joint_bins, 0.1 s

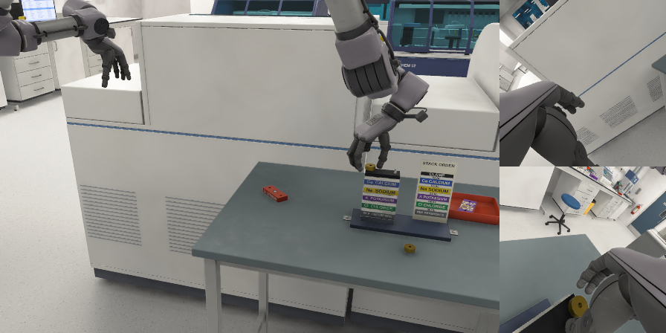R joints 13 22 69 52 -105 -124, 365 -372 175, 0 0 -100, -47 88 0, 44, tips 14 16 125, 23 75 126, 5 75 125, -11 40 66, -27 38 59. L joints -21 44 126 25 -62 28, 397 395 360, 0 0 -100, -100 0 0, 96, tips 15 12 123, 26 -105 124, 5 -106 125, -16 -106 122, -40 -102 103. Torso joints 789. Base. Camera -785 -369 628, 89 26 -38, 27 -96 -1

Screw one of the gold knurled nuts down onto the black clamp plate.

133 124 122 119 122 114 111 128 129 128 128 128 128 128 128 128 128 128 128 128 128 128 128 128 128 128 128 128 255 128 128 128 128 128 128 128 128 128 128 128 128 128 128 128 128 128 128 128
